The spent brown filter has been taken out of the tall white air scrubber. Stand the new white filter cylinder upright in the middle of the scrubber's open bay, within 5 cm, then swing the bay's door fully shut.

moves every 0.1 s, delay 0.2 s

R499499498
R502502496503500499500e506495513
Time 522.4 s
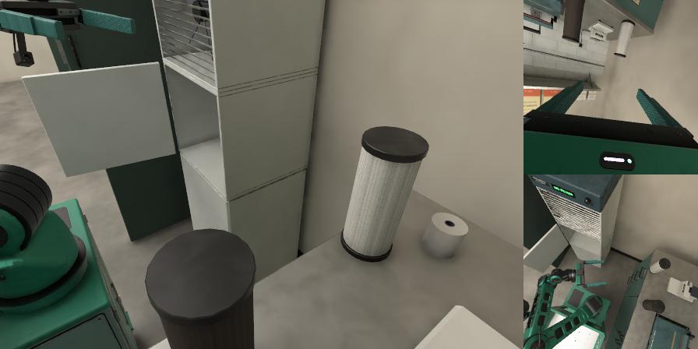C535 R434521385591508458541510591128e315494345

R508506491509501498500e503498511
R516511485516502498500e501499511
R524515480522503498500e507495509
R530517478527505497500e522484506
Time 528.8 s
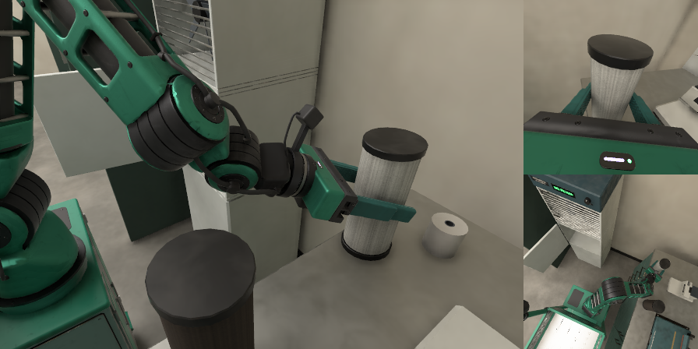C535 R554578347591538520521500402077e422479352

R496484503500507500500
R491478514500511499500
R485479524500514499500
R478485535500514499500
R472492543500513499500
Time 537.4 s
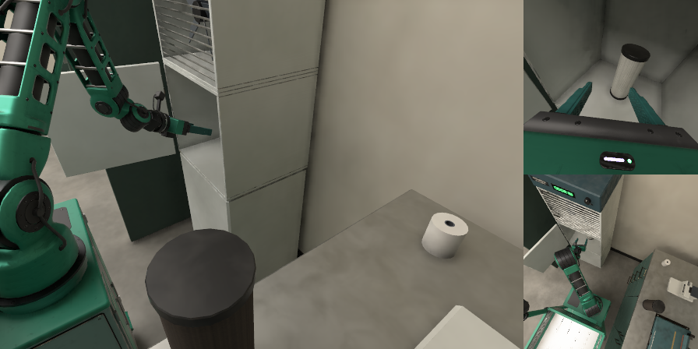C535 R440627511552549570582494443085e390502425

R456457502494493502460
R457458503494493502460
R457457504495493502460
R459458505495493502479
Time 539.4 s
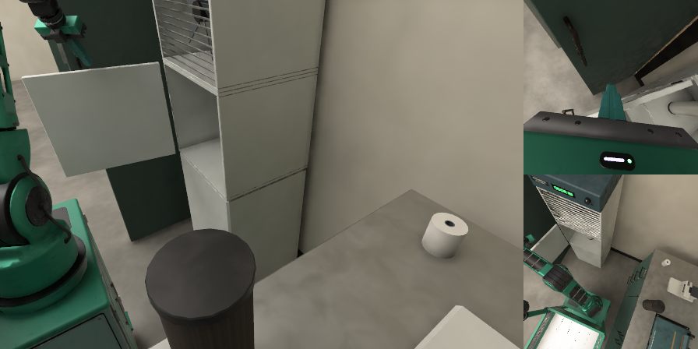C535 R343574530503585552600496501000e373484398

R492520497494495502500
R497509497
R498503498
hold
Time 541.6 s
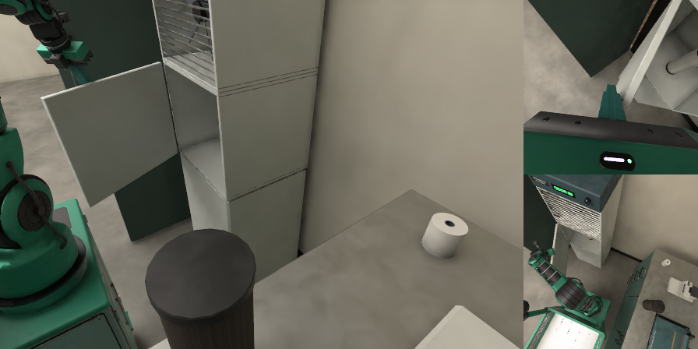C535 R365585490508590542598501481000e380474371

R554500483502511499500
R554500487502512498500
R555499493503512498500
R555499498503512498500
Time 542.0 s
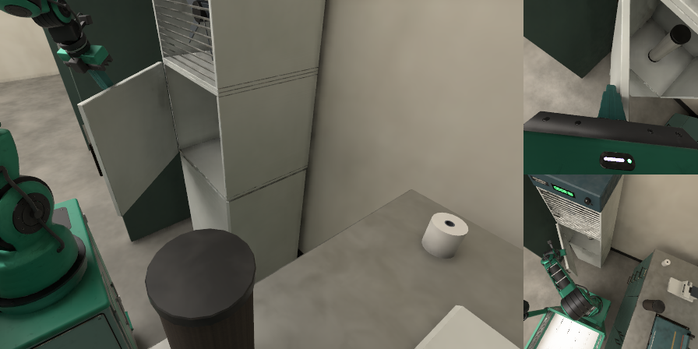C535 R387585481514590542594501467000e381472360

R557499502504512498500
R553499508503512497500
R549499511503511497500
R542500513502509498500
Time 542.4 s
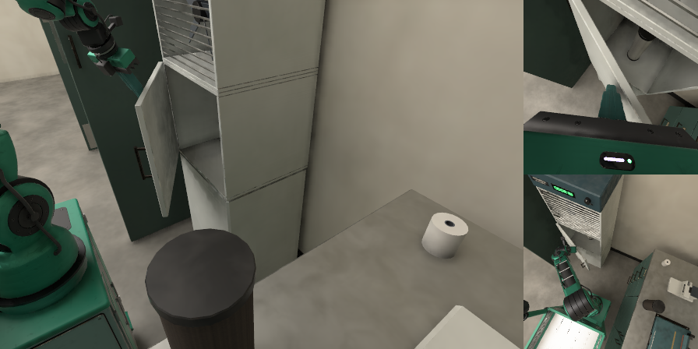C535 R410585480523587543587501451000e383472359

R532498512503507498500
R524498511502506498500
R518499509501504498500
R514500508501503499500
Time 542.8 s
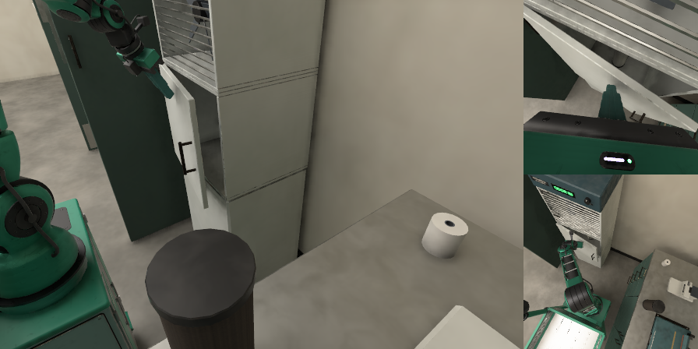C535 R428585485531585542580500440000e386473366

R511499507501502499500
R508499505501502499500
R505499504
R502498502
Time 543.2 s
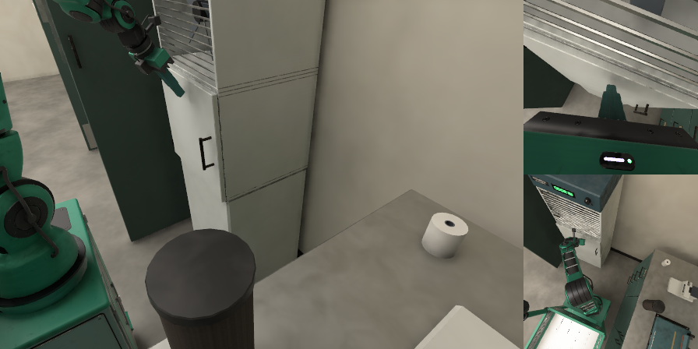C535 R435585488534584541577500436000e388474371

hold
hold
hold
R493496495
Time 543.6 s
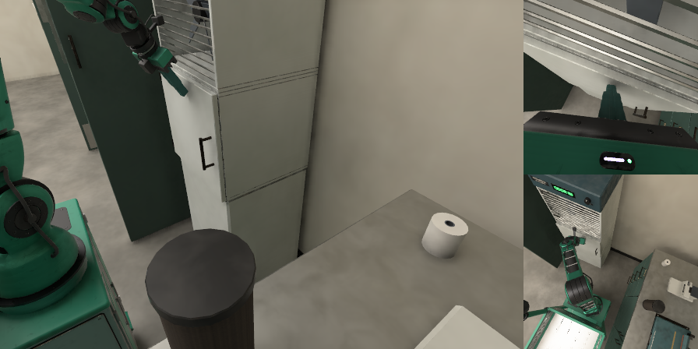C535 R437585490535584542576500435000e389474372

R487492491500501500540
R479488486500501500540
R473487482500500500540
R469484478500500500540
R468484477500500500540
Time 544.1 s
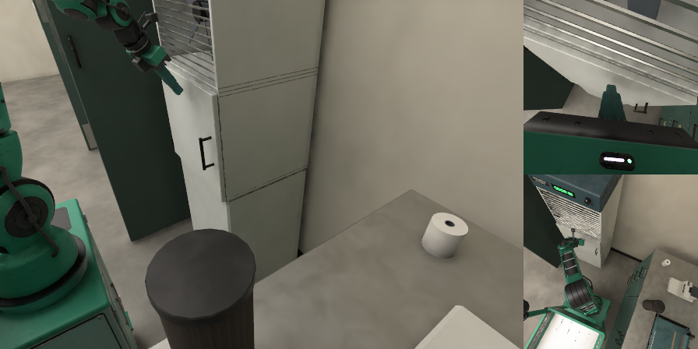C535 R432583487535584541576500435000e386473368

R470485479500500500540
R475487482500500500540
R480491487499500500540
R487493491499500500533
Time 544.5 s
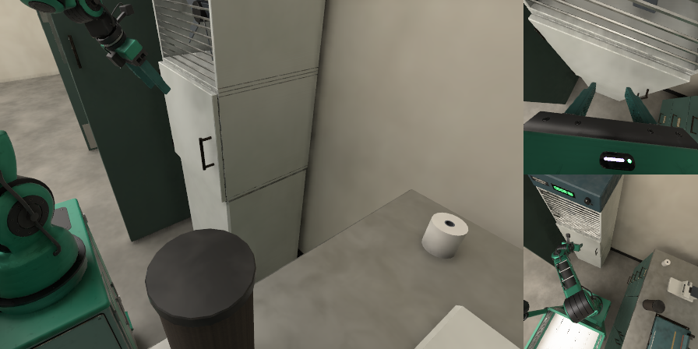C535 R420577478536583542576500435081e382472356

R493496495
hold
hold
hold
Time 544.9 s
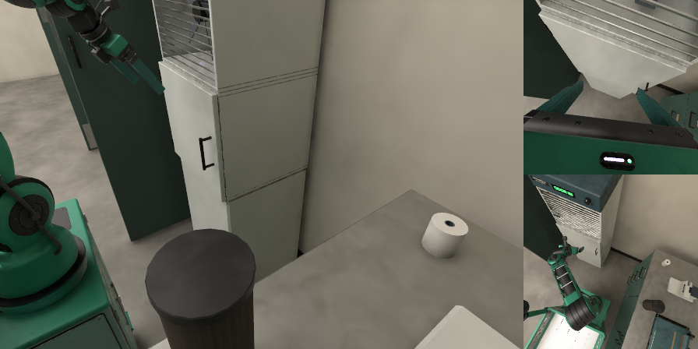C535 R415574474536584541576500435128e380472351

hold
hold
R498499500
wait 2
R499499500
hold
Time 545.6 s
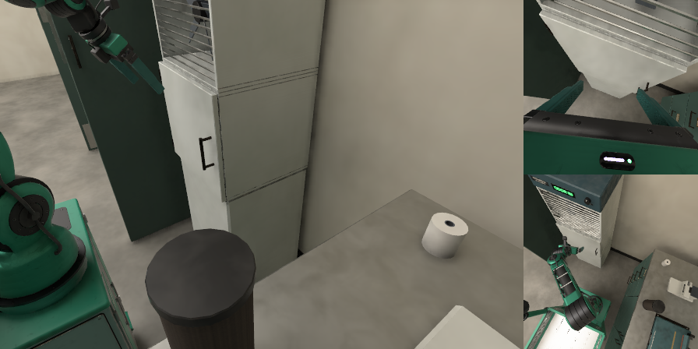C535 R414574474535584541576500435128e380472351

hold
hold
hold
hold
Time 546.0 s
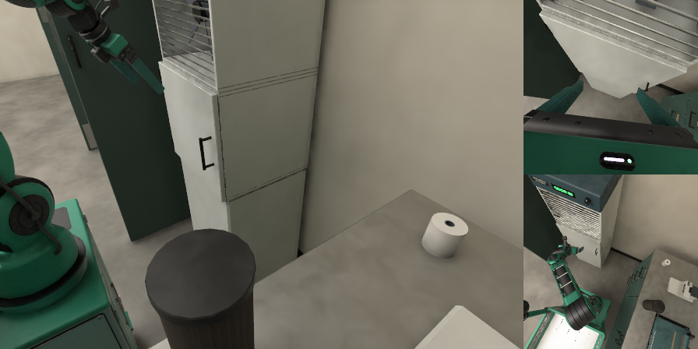C535 R414574474535584541576500435128e380472351

hold
hold
hold
hold
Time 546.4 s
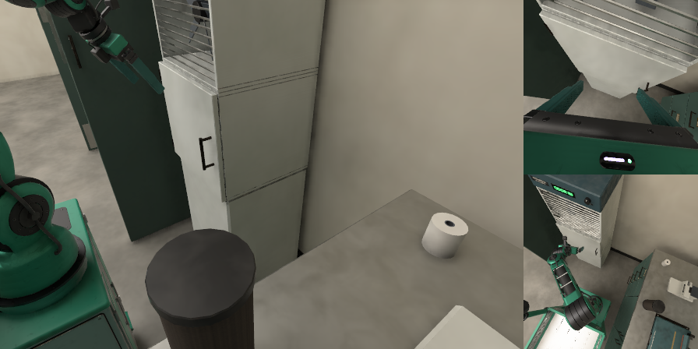C535 R414574474535584541576500435128e380472351

done
